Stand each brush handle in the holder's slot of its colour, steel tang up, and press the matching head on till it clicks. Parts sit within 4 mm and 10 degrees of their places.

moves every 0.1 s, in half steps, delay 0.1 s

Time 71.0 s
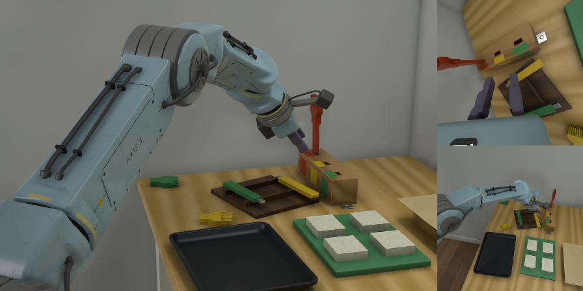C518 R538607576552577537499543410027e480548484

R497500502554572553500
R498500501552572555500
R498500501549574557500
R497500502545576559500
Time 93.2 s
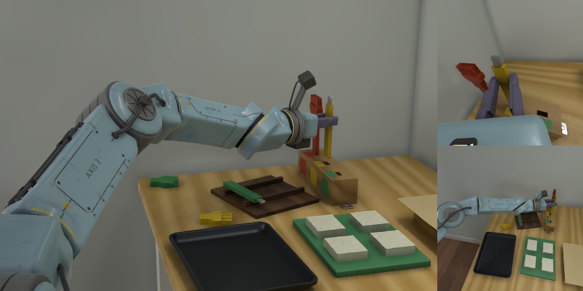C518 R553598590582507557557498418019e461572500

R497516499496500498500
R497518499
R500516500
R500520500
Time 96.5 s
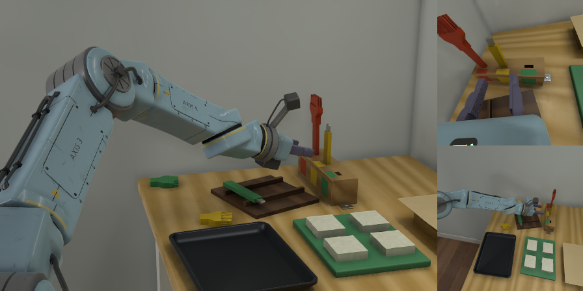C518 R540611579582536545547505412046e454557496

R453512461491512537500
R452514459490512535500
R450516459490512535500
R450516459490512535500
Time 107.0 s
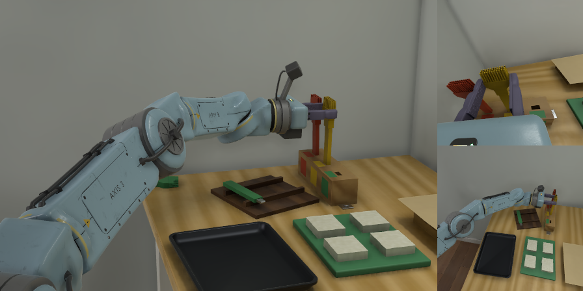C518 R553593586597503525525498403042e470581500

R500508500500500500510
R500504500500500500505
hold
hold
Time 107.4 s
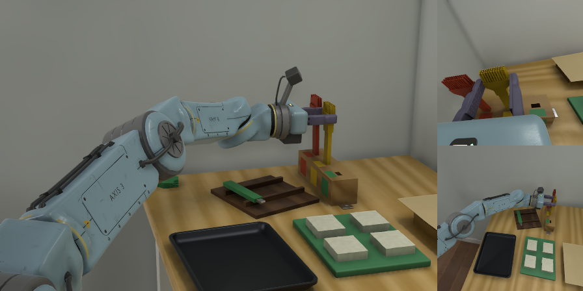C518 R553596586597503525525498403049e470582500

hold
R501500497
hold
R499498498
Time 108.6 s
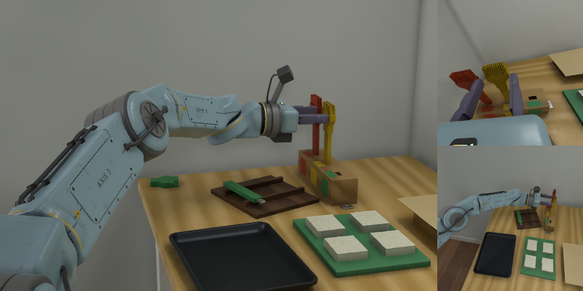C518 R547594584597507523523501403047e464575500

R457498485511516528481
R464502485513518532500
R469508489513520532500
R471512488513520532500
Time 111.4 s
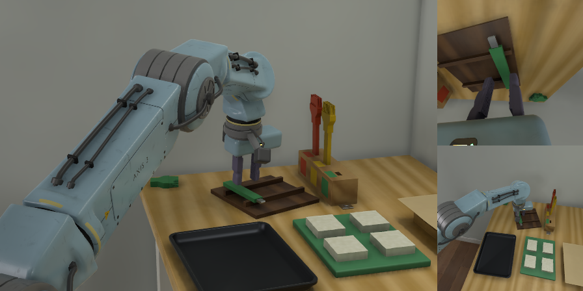C518 R507623569495599511416502446028e481557488

R500504500e511502495
R500504500
hold
hold
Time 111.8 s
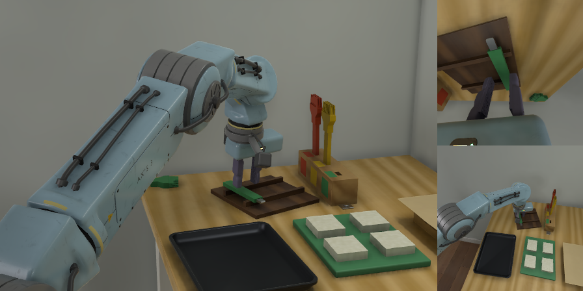C518 R507624569494599512415501447028e483557487

hold
R502512499499500498500
R501524497
R500528500
R503520501
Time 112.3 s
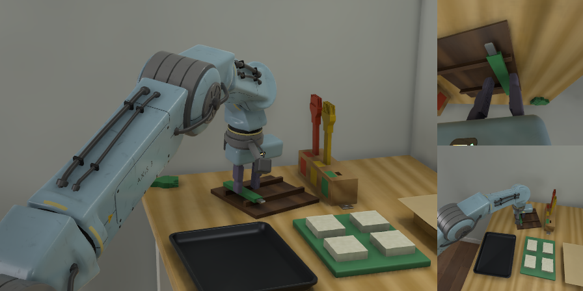C518 R507627569494599511415501447028e483558488

R503512501
hold
R501500502
R501500502500500500472
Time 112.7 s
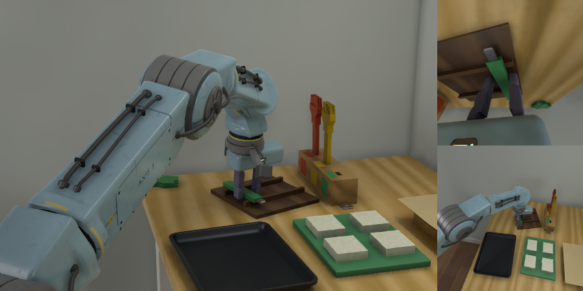C518 R508629569494599511415501447028e484559488

hold
hold
hold
hold
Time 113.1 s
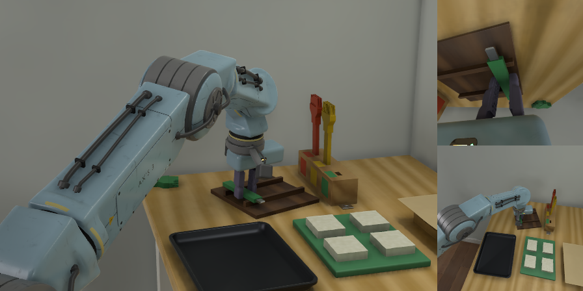C518 R508629569494599511415501447018e484560488

hold
R500492500497498495500
R502480499495494489500
R503464498492490484500
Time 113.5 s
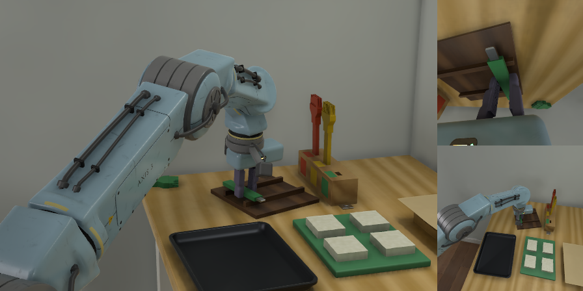C518 R508628569497599510416503446018e483560488

R509452496490486478500
R516450499488482474500
R522456500486480471500
R526464500487480468500
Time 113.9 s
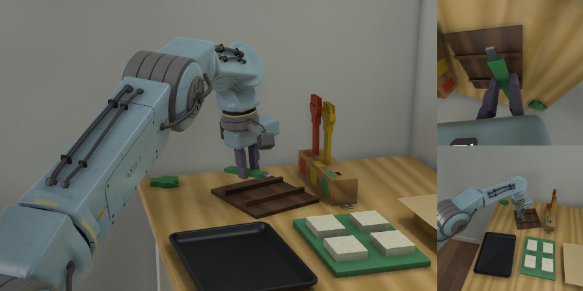C518 R511618569513599503424512436018e478558490

R529464500487480468500
R535466499487482468500
R540470503485480469500
R540470503486480471500
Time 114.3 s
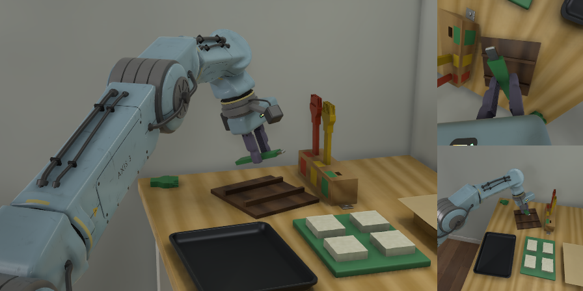C518 R518610569536593497439521424018e473560493

R543474503488480470500
R544476502487480468500
R545478504487480468500
R547480506488482470500
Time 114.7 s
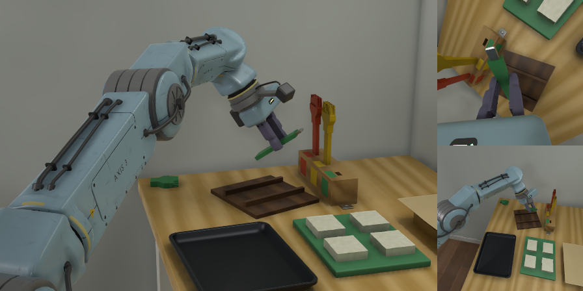C518 R527604570557582495457525413018e471564495

R548478505488482470500
R547482506487480468500
R545484504487480468500
R544488505488480470500
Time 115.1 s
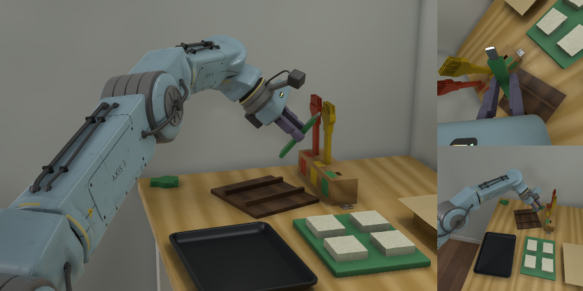C518 R537600571575566498476524406018e470565496

R544490505488480470500
R542492506487480468500
R539494506487480468500
R535500506488482470500
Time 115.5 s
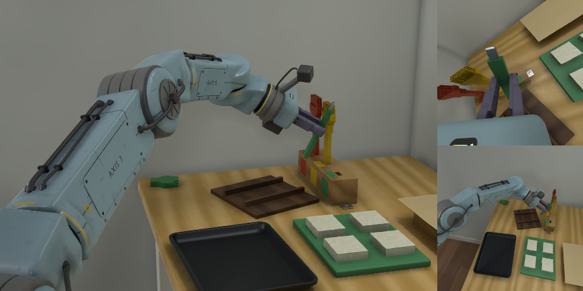C518 R547598572588546505496518402018e469564495

R532502505488482470500
R529504505487480468500
R524504504488480470500
R517508504488484474500
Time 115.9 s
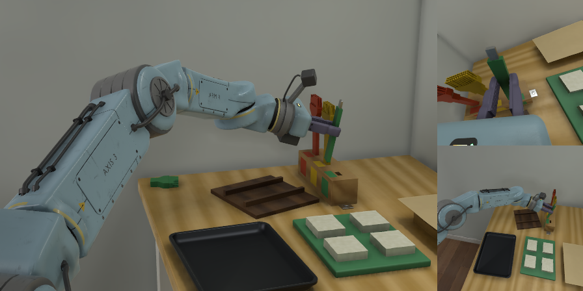C518 R553598574595526515513507401018e467564496

R512510504490488480500
R507508503494492487500
R503506501497494492500
R502506499
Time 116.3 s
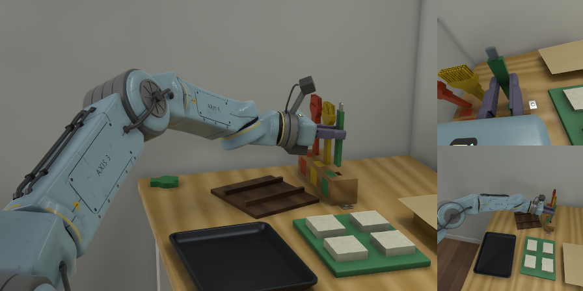C518 R555600574597514522522499402018e465567498

R500506500
hold
R500502500
hold
hold
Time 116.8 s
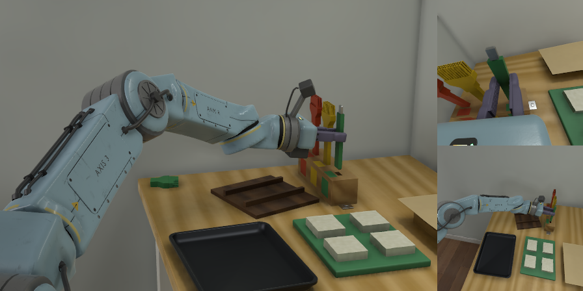C518 R555601574596514523523498403018e464567498

hold
R500504500502502499500
R501510502
R501514502
R502516499499500498500
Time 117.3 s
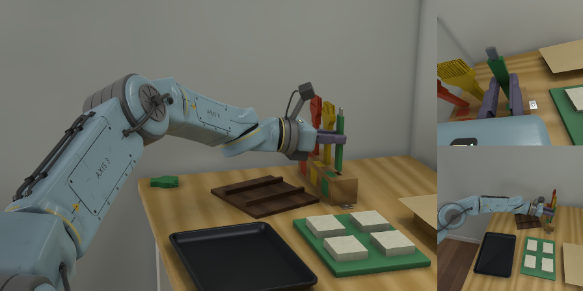C518 R556603575597513522522499402018e464569498

R500520500
R500526500
R500530500
R500534500
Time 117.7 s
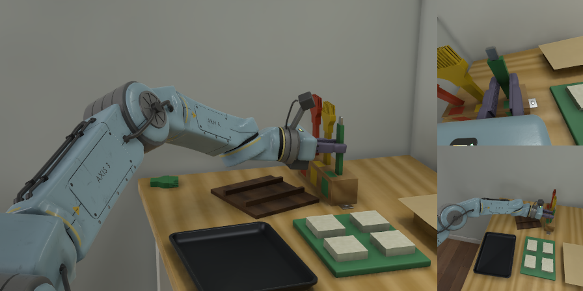C518 R556607574597513522522498402018e464571499

R500530500
R500524500
R498516501
R500510500
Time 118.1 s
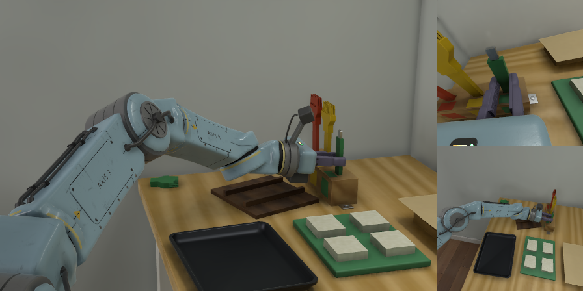C518 R556614574597513522522498403018e464576500

hold
hold
hold
R500500500500500500510
R500500500500500500509
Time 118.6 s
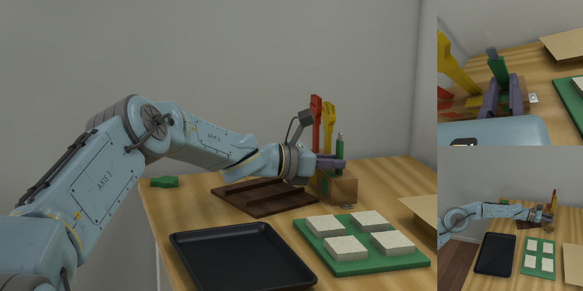C518 R556614574597513522522498403018e464577500

hold
hold
hold
R501500497
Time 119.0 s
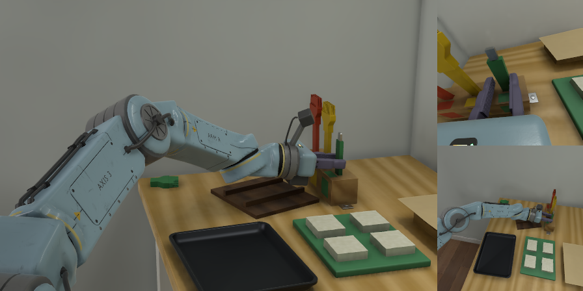C518 R556614574597513522522498403027e464577500

R500500496
R501500497
hold
hold
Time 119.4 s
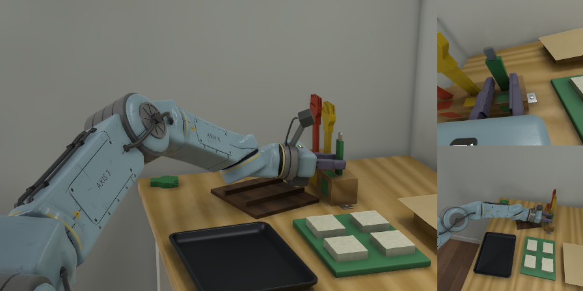C518 R556614574597513522522498403027e464576500

hold
hold
R489496498
R477494494501500502500
R462492493503500508500
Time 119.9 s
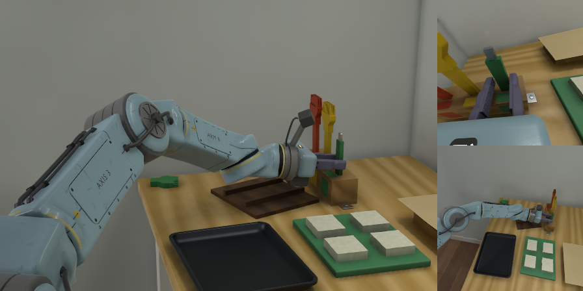C518 R555614574597513522522498403027e463575500

R455492493501500516500
R447494499502498525500e488434482
R443498504505496533525e498432478
R444502513505496537500
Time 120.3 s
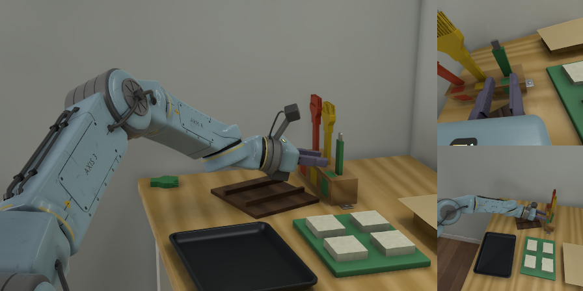C518 R546613572595523523523502403027e458565498

R439506520503496538500
R432510527503496538500
R422510531503496538500
R419512533502498537500
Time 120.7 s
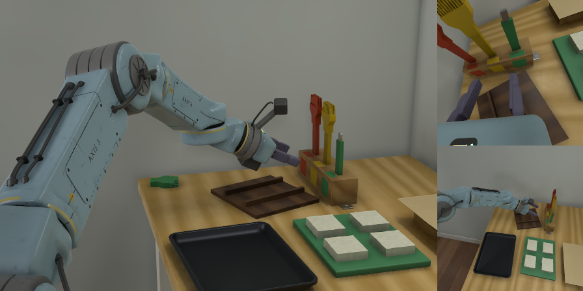C518 R532614576584548526524511404052e459555494

R418512532502498537500
R413514535503496538500
R415512534505496537500
R415514534505496537500
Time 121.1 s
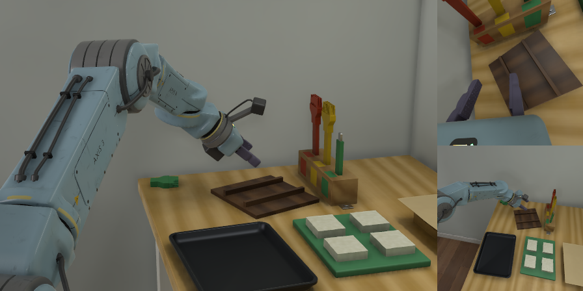C518 R513617583567569529522519404052e461553493

R414516532503496538500
R415514531502496537500
R416514533504496536500
R416514533505498537500
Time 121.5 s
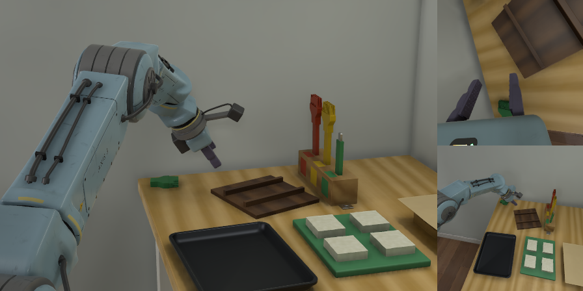C518 R495620590545584532518527405052e461556495

R422516531503498538500
R434514526503496538500
R445512521504496536500
R459510514503498531500
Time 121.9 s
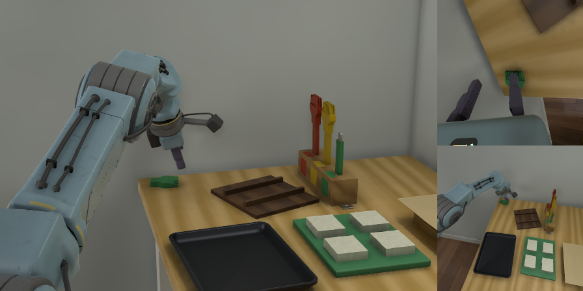C518 R477623596519592535511533406052e462564497

R470510510502498525500
R486508504501498516500
R495506503501498509500
R498506501
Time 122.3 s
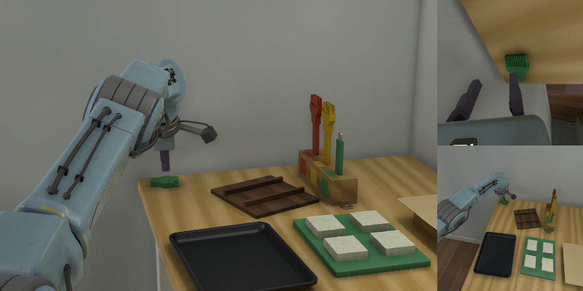C518 R471625598501593536506536407052e464569499

R500504500501500502500
R500502500
R500502500
R500502500
